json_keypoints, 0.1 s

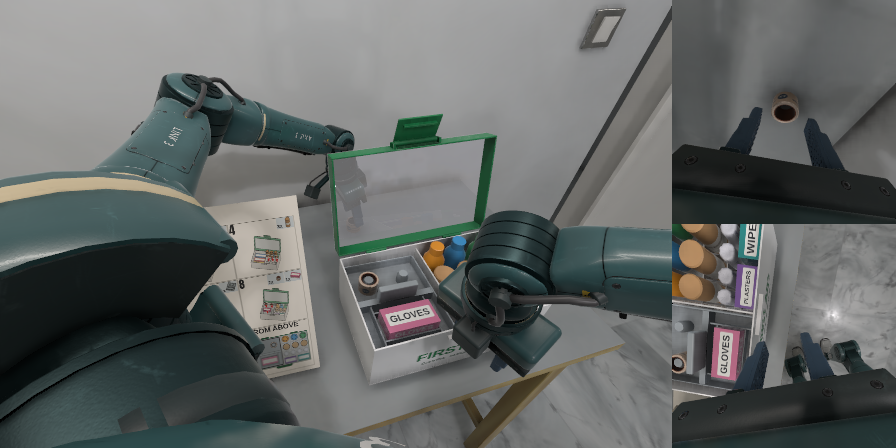R 366 94 168, 26 -3 -96, -10 -100 0, 42. L 532 496 50, 22 -7 -97, 34 94 1, 54. Base. Head 48 41. Camera 85 62 563, 50 56 -66, 74 -67 0
{"right": {"points": [334.1, 97.5, 284.1, 368.8, 125.1, 168.4, 362.9, 63.7, 168.4]}, "left": {"points": [505.7, 503.9, 167.0, 545.0, 531.1, 50.8, 519.9, 461.2, 49.8]}, "base": [0.0, 0.0, 0.000], "head": [0.839, 0.721]}

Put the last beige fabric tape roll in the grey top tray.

{"right": {"points": [334.4, 97.6, 284.1, 369.0, 125.2, 168.3, 363.1, 63.8, 168.4]}, "left": {"points": [506.2, 503.3, 143.0, 545.7, 530.4, 26.9, 520.6, 460.5, 25.7]}, "base": [0.1, -0.1, 0.000]}
